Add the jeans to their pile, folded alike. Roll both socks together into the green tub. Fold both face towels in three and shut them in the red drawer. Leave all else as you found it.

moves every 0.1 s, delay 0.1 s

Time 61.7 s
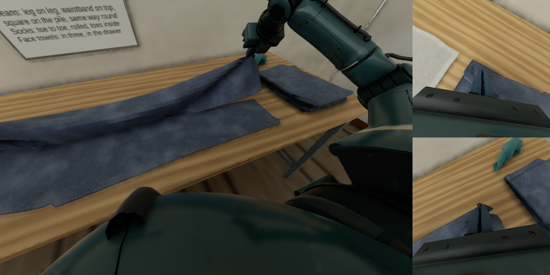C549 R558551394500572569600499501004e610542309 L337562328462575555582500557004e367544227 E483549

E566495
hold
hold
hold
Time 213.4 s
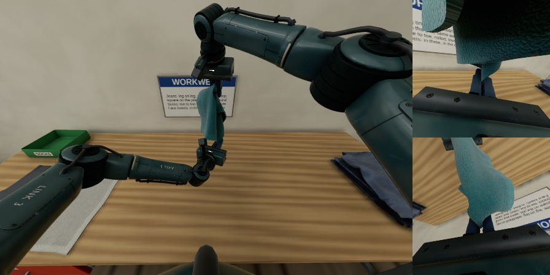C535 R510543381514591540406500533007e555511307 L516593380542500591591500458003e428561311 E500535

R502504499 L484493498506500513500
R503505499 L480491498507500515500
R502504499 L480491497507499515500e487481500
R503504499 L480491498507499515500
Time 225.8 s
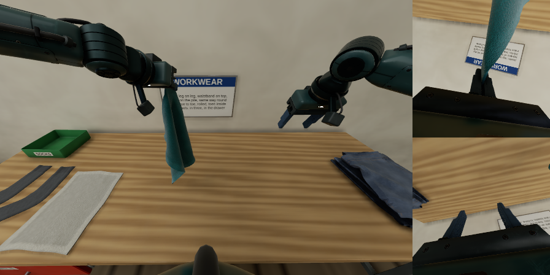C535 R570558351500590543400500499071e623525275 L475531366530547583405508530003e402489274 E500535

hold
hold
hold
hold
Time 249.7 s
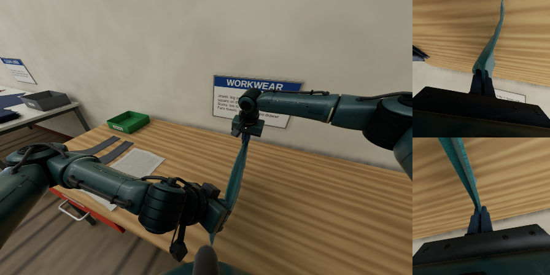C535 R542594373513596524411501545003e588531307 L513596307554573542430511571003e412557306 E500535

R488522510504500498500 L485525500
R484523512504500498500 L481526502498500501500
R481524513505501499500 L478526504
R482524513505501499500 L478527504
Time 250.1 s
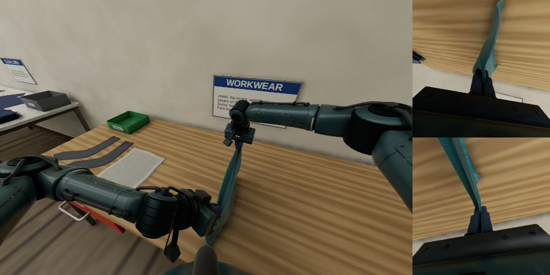C535 R536604375514595527410501544003e582536310 L507606309553573542429511570003e405562301 E500535

R482524512 L478527504498500501500
R482523512504500499500 L478527503
R481523513505500498500e473513504 L478527503498500501500
R482524513e471514504 L478527504498500500500
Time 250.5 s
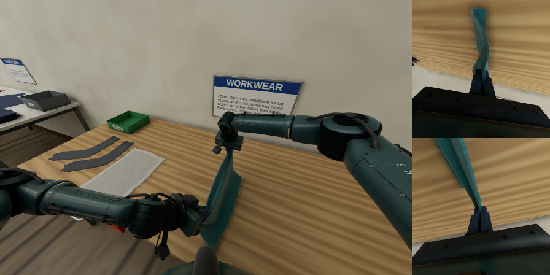C535 R527614379515594530411501545003e572543313 L498617313552574543428511569003e396565294 E500535

R483523512504501499500e475515501 L479526503498500500500
R486523511504501499500e476515500 L481525502499500501500
R486522511505501499500e476517499 L482526502498499501500
R486522511e474519498 L482526503498499501500
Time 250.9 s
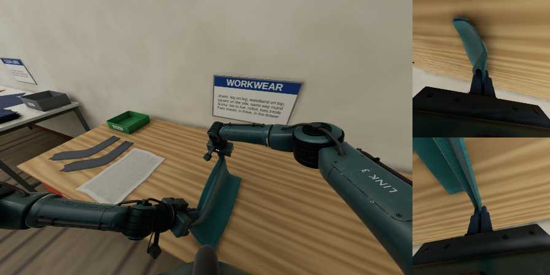C535 R518626382517593533411501545003e558551314 L490628316552573544427511568003e389568286 E500535

R486522511504500499500 L482525503498499501500
R488521511504500498500 L483524502
R493513508 L488516499
hold
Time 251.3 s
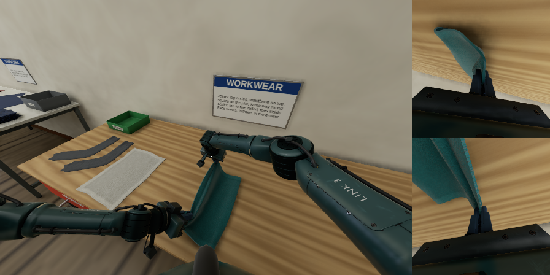C535 R512634385518592536410501545003e549557312 L484637319551573545426511566003e387570283 E500535

L498503496
R504499504502501500500
L498502495
hold
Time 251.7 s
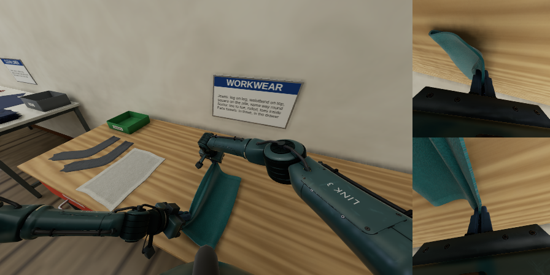C535 R511636385519591536411501545003e547559312 L483638319551574545426511566003e386570282 E500535

E500502
E500517
E500541
E500559
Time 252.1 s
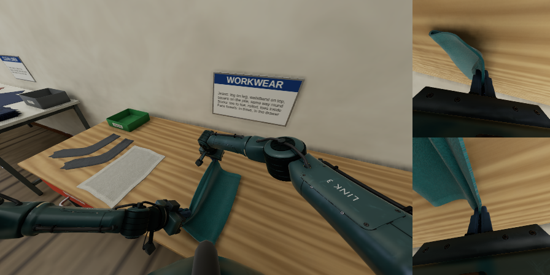C537 R511635385519591536411501545003e547558312 L483638319551574545426511566003e386569282 E500537

E500557
hold
hold
hold
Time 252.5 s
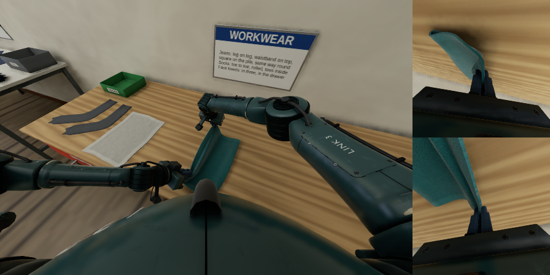C549 R511631387519591536411501545003e547554314 L483634321551574545426511566003e386566285 E500550

hold
hold
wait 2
R499508502 L497511497
R496517500 L495520498
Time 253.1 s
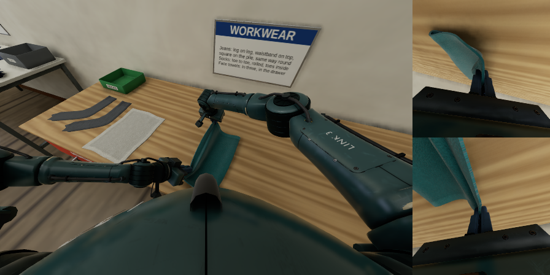C550 R511632388519591536411501545003e547554314 L483634322551574545426511566003e386566285 E500550

R493522498 L493525498
R493520498 L494522499499500500500
R496513499 L496514499
L497506499
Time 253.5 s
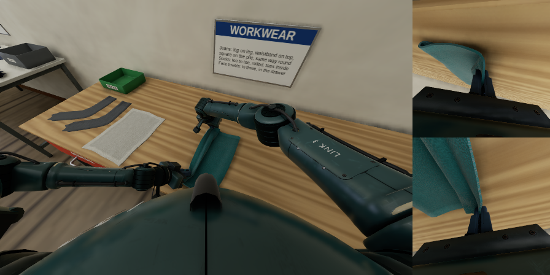C550 R508640386519591537411501545003e541561311 L481643322551574544426512566003e387570283 E500550

hold
hold
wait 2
B501502500
B503507500
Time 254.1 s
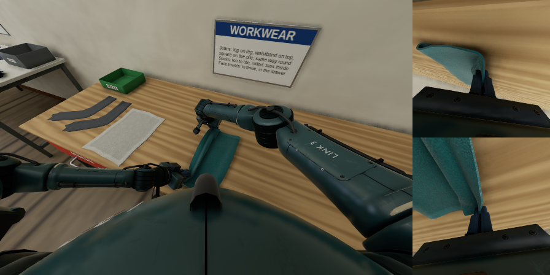C550 R508640386519591537411500545003e541561312 L480643322551574544426511566003e387570283 E500550

R500500501 B505514500
B508521500
B511527500
B513531500
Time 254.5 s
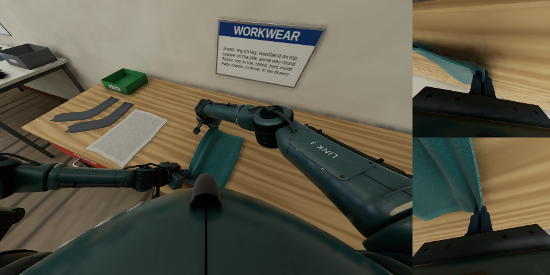C550 R508640386519591537411500545003e542561311 L480643322551574544426511566003e388570282 E500550

B514533500
B513532500
B512529500
B509524500
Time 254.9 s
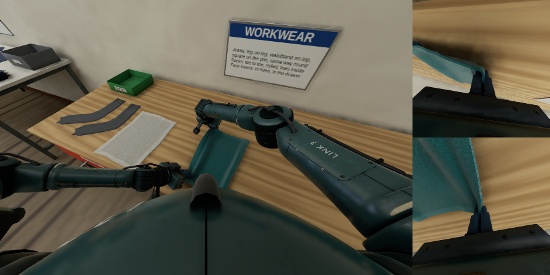C550 R508641386519591537411501545003e543561311 L481643322551574544426512566003e389570282 E500550

B507517500
B504510500
hold
hold
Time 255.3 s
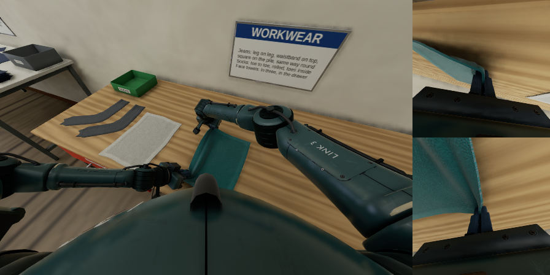C550 R508641386519591537411501545003e541561311 L481643322551574544426512566003e387570283 E500550

hold
hold
hold
R500500500500500500515 L500500500500500500514
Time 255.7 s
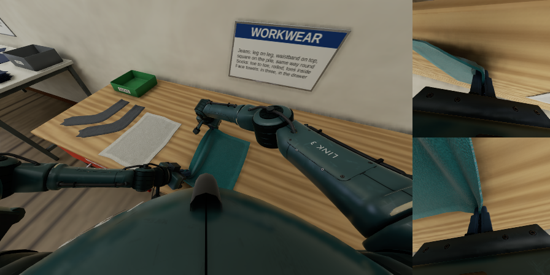C550 R508641386519591537411501545003e541561311 L480643322551574544426512566003e387570283 E500550

hold
hold
hold
R499500500500500500517 L499500501500500500518
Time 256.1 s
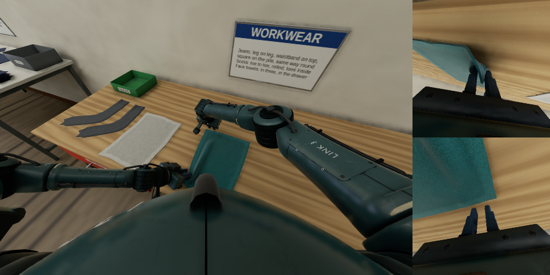C550 R508640386519591537411501545018e541561311 L481643322551574544426512566017e387570283 E500550

hold
L500500500
hold
L499500500
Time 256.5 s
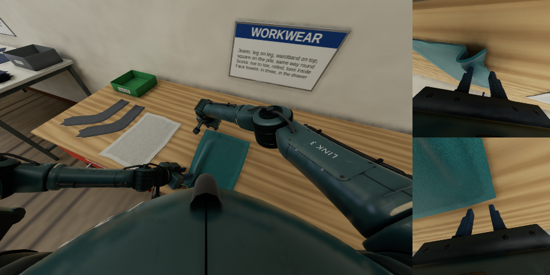C550 R508640386520591537411501545035e541561311 L480643322551574544426512566035e387570283 E500550

R496494500 L489498500
R491487501 L478496499
R488482502 L472495499
R488481501500500500505 L472493499500500500505
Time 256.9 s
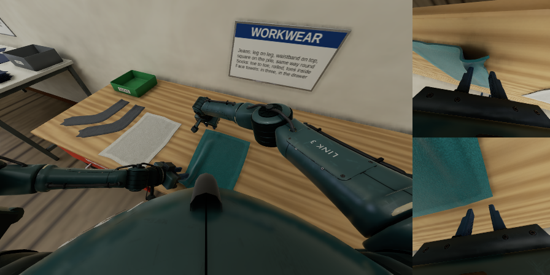C550 R506637386519591537411501545035e540560312 L474642321551574544426512566035e384567280 E500550

R493479494 L479488502
R499475487500500501505 L487483504500500500509
R504472484 L491480506
R504472482500500500505 L491479506500500500505
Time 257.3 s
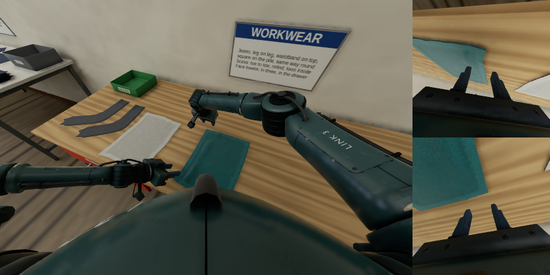C550 R504627383519591537411500545044e544553314 L466636323551574545426512566045e378560275 E500550

R503472482e522475505 L491479506
R503472482500501500505e518475504 L491479506500500500505
R503472483e517477502 L492480506
R503473482499500500505 L491480506500500501505
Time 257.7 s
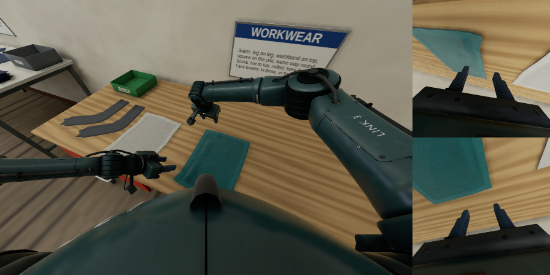C550 R505615375519591538411500545054e554542317 L462627325551573545426512566055e375551274 E500550

R503472483 L491479507
R503474483 L492480506
R501483490 L495487504
R500494496
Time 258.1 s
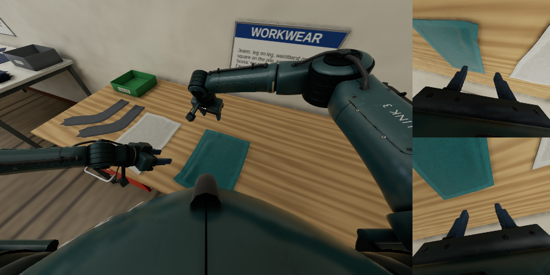C550 R506603368519591537411500545059e561534316 L459619328550574545425511566060e373545271 E500550

hold
hold
R510495496499506502500 L492492498495494501500
R519490491498512504497 L485485495491487502497
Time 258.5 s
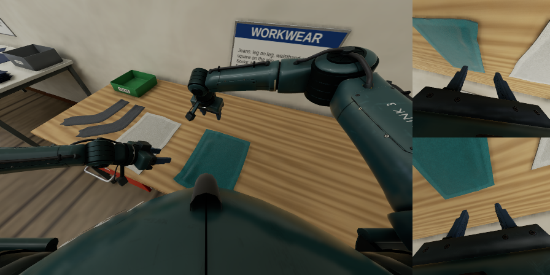C550 R506603368519591537411500546059e562533316 L458618328550574545425512565060e373544271 E500550

R524487490497515506500 L483481494490484502500
R523488490496515505500e522492496 L484481494490484503500
R522488491496515505500e521490495 L483481494490484503500
R522488490497515505497 L483481494489484503497
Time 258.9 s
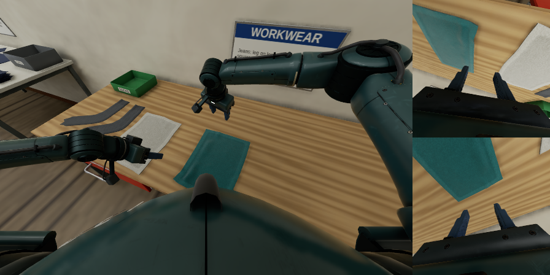C550 R516598364519594528423497564056e571531315 L451610325537582543412517544057e370540266 E500550

R523488490497514505500 L483481494489484502500
R523487490497514505500 L484481494490484502500
R522488490497515505500 L483481494490484503500
R521488490496515506497 L483481493489484503497
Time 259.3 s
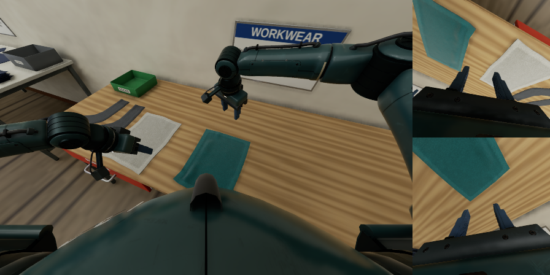C550 R526592359517596520439494579053e581528312 L444601323525589537404519519054e369537262 E500550

R522488490496515506500 L483481493489484503500
R522487491497514505500 L484481493490485503500
R522487491497514505500 L484480493490485503500
R522488490497514505497 L483481493489484503497
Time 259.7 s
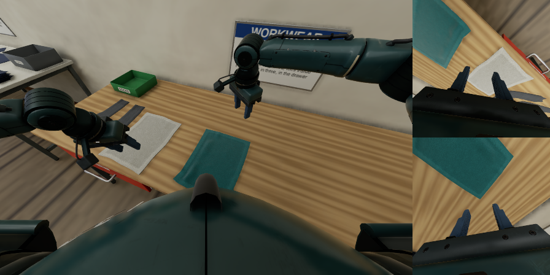C550 R536586355512599511461494592050e593526307 L436592319513596526402516490051e369534261 E500550

R522488490497515505500 L484481493489484503500
R522488491496515505500e520495487 L485480493490484503500
R522488491496514505500e519493486 L484480493490484503500
R522487490497514505497e520497485 L484480492490484502497
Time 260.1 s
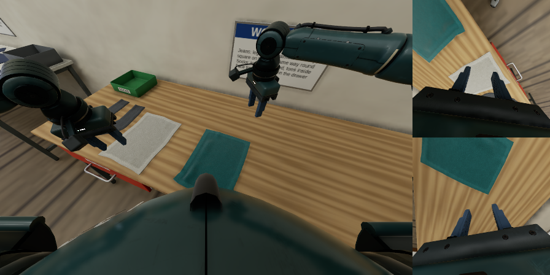C550 R546581351506600505482497598047e602525301 L429583316504599513407508464048e369532261 E500550

R521488490497515505500e520501485 L484480492490484502500
R519488492497514505500e517499486 L486481493490485503500
R513493495498508503500 L491488496493491502500
R505498498499503501500
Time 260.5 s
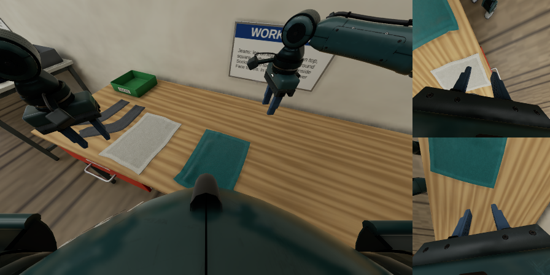C550 R554576347500600500500500600044e609525296 L424576313500600500416500446045e369530262 E500550

hold
R499500500
hold
hold
hold
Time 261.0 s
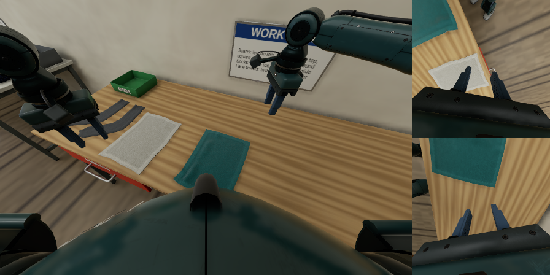C550 R554576347500600500501500600044e609525296 L424576313500600500416500446045e370529262 E500550

hold
L501501500
hold
L500500500
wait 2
B501503499
B501506497
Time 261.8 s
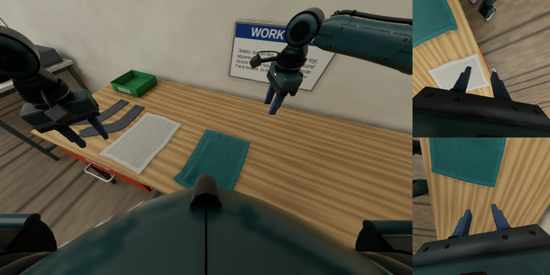C550 R554576347500600500501500600044e609525296 L424576313500600500416500446045e370529262 E500550

B502510495
B503513494
B504517493
B504520492
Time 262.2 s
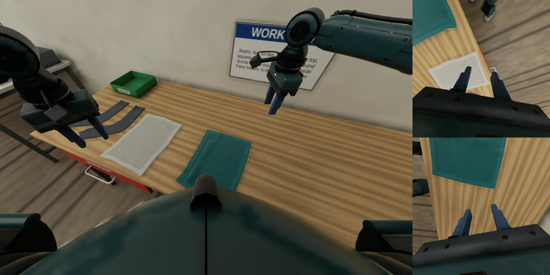C550 R554576347500600500501500600044e609525296 L424576313500600500416500446045e370529261 E500550

B505523490
B506525488
B507528487
B507530487
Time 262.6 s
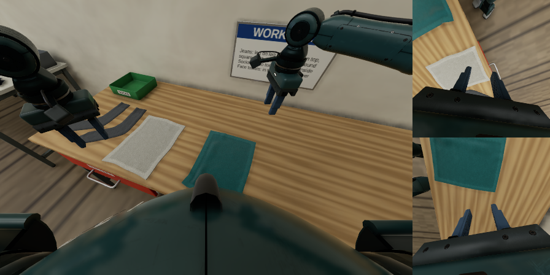C550 R554576347500600500501500600044e610525296 L424576313500600500416500446045e371529261 E500550

B508532486
B508534485
B508536484
B509537484
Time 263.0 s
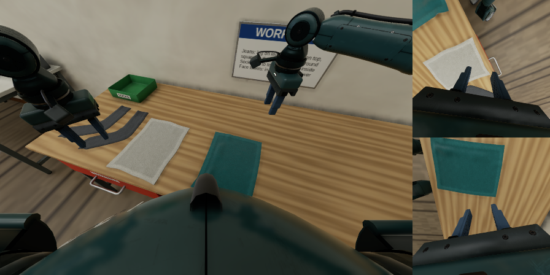C550 R554576347500600500501500600044e609525296 L424576313500600500416500446045e369529262 E500550

B509538483
B509539482
B509539482
B510539483
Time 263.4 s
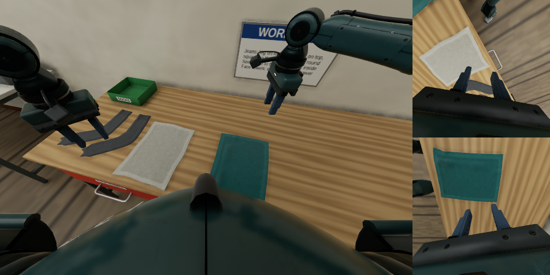C550 R554576347500600500501500600044e609525296 L424576313500600500416500446045e370529262 E500550

B510540483
B510540483
B509538483
B509537483
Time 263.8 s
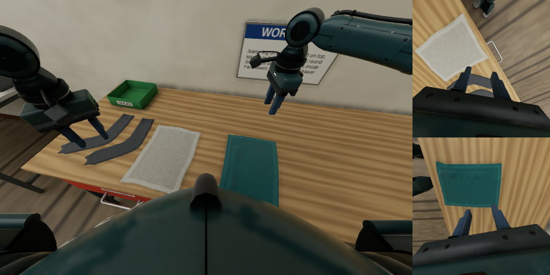C550 R554576347500600500501500600044e611525296 L424576313500600500416500446045e372529261 E500550

B508536483
B508535485
B508533486
B507531486
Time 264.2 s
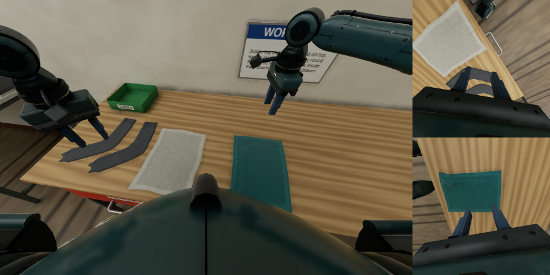C550 R554576347500600500501500600044e611525296 L424576313500600500416500446045e371529261 E500550

B507528487
B506526489
B505523490
B504521491
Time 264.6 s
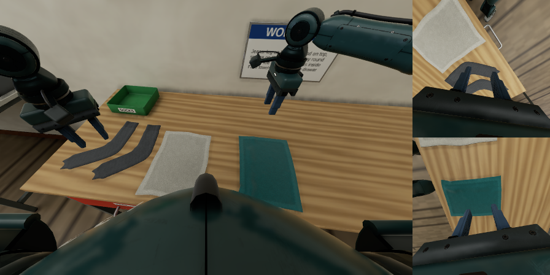C550 R554576347500600500501500600044e609524296 L424576313500600500416500446045e370529262 E500550

B504517492
B504514493
B503511495
B502508497
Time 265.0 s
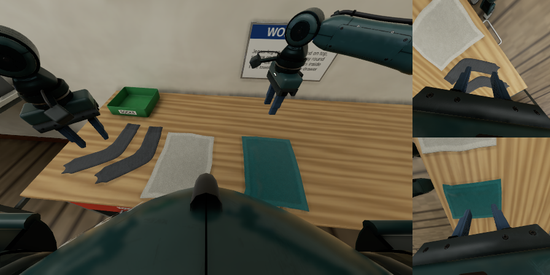C550 R554576347500600500501500600044e610525296 L424576313500600500416500446045e370529261 E500550

B501504498
B500503499
B500507499
B502515498
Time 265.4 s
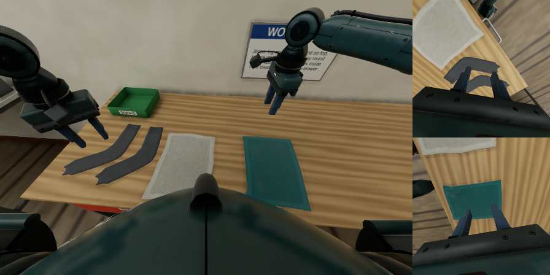C550 R554576347500600500501500600044e609525296 L424576313500600500416500446045e370529262 E500550

B503523497
B503529496
B503531496
B504530496
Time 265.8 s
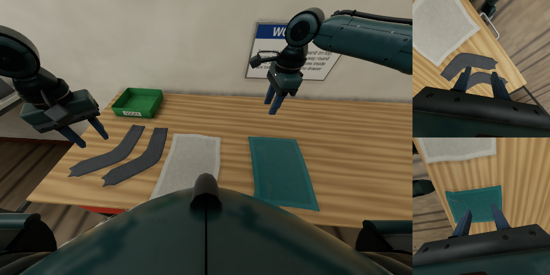C550 R554576347500600500501500600044e611525296 L424576313500600500416500446045e371529261 E500550

B504527496
B503522497
B501514498
B500506499
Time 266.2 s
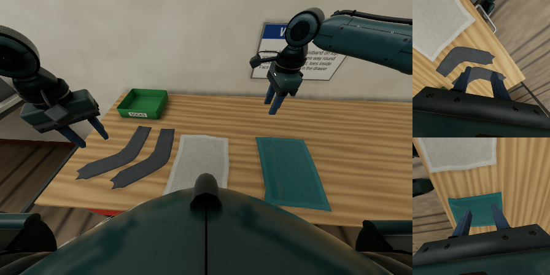C550 R554576347500600500501500600044e610524295 L424576313500600500416500446045e371529262 E500550

hold
B500500500
B501502500
B501504500
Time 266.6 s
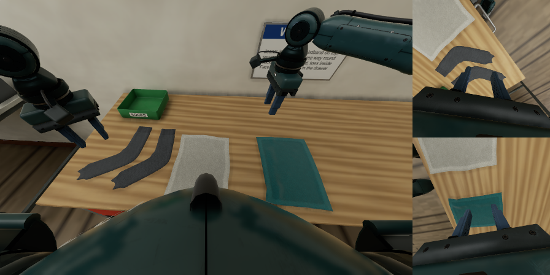C550 R554576347500600500501500600044e609525296 L424576313500600500416500446045e369529262 E500550

B501505499
B500506499
B500507499
B501508499
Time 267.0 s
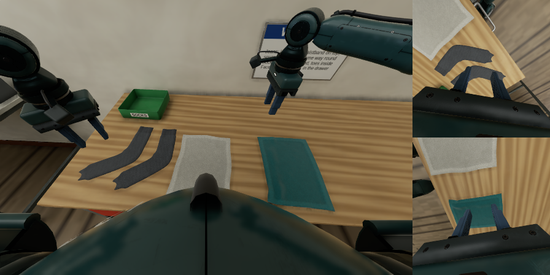C550 R554576347500600500501500600044e609525296 L424576313500600500416500446045e369529262 E500550

B501508499
B501508499
B501509499
B501510498
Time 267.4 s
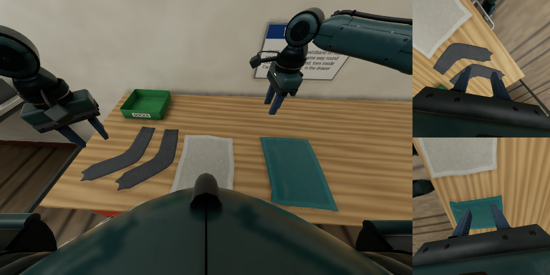C550 R554576347500600500501500600044e609525296 L424576313500600500416500446045e369529262 E500550

B501510498
B501511499
B502511499
B502511498
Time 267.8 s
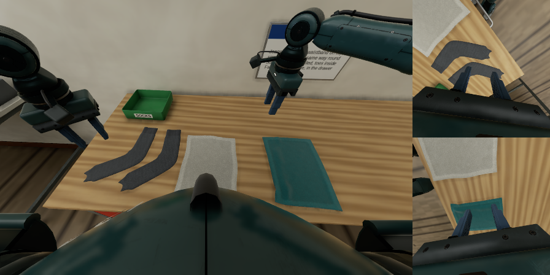C550 R554576347500600500501500600044e609525296 L424576313500600500416500446045e370529262 E500550

B501510498
B501510499
B501511499
B501511498
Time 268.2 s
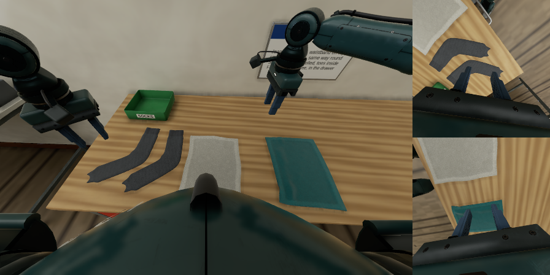C550 R554576347500600500501500600044e609525296 L424576313500600500416500446045e369530262 E500550

B501510498
B501509499
B501508499
B501508499
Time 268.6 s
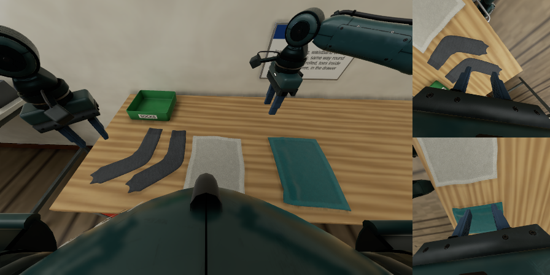C550 R554576347500600500501500600044e609525296 L424576313500600500416500446045e370529262 E500550

B501507499
B501506499
B501505499
B500505499
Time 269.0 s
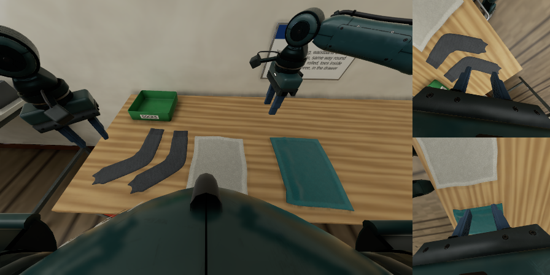C550 R554576347500600500501500600044e609525296 L424576313500600500416500446045e370529262 E500550

B500504500
B500503500
hold
hold
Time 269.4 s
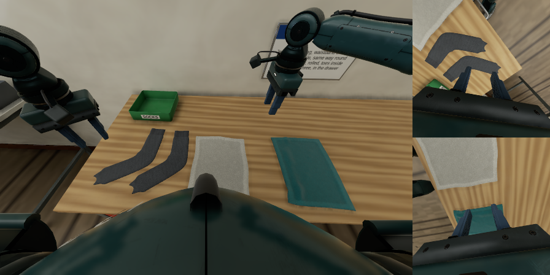C550 R554576347500600500501500600044e609525296 L424576313500600500416500446045e370529262 E500550

hold
B500501500
hold
B501502500
